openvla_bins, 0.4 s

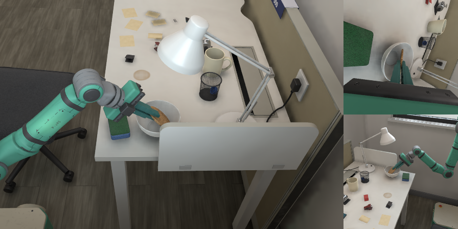R -58 2 1093, 61 29 74, 69 -65 -32, 5. Camera 895, 6 -67 -74

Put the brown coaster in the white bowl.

128 128 128 128 128 128 45
